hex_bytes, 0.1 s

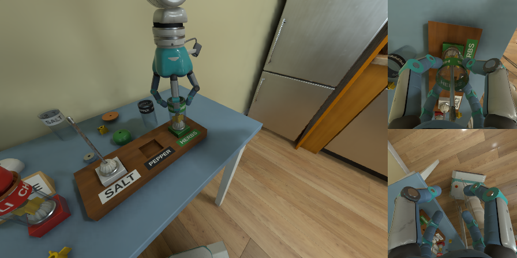R 355 3 222, 0 100 -1, -40 -1 -91, 49, tips 0 -31 123, 32 0 123, 0 31 123, -32 0 123. L -45 174 298, 0 100 0, 99 0 14, 44, tips 0 29 123, 29 0 123, 0 -29 123, -29 0 123. Base. Head -13 42. Camera 1127, 0 67 74, 100 0 0

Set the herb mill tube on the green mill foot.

8008008008008008009AF8008008008008008008008008008008008008048017FA8008008009B18008158018168008018007EA8027EA800801800800800800800
